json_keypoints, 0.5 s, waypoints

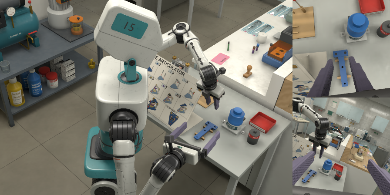R 340 -254 1247, 59 80 -7, 79 -56 23, 128. L 485 140 1040, 28 27 -92, 71 -71 1, 38. Base. Camera 67 -1227 2218, 5 77 -64, 100 -2 5
{"right": {"points": [269.4, -350.4, 1255.4, 281.4, -212.2, 1230.1, 399.0, -295.5, 1263.7]}, "left": {"points": [451.4, 107.9, 1151.0, 505.4, 119.8, 1040.6, 464.1, 161.0, 1040.3]}, "base": [0.0, 0.0, 0.000]}

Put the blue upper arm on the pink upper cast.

{"right": {"points": [269.6, -350.1, 1255.2, 281.7, -212.0, 1230.0, 399.3, -295.3, 1263.6]}, "left": {"points": [418.0, 80.2, 1049.5, 472.6, 93.5, 939.6, 431.3, 134.6, 939.5]}, "base": [-0.3, 0.0, 0.000]}
